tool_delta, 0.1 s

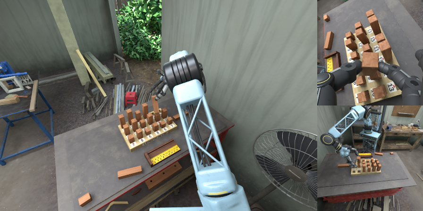R -13 575 763, -59 71 -38, -20 33 92, 25, tips 0 -25 175, 30 95 176, 0 23 177, -30 96 176. Base. Camera 823, 0 65 76, 100 0 0

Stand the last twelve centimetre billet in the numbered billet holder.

R496543506499502457485t500528488i500501500m500457477r500500500 B500500500
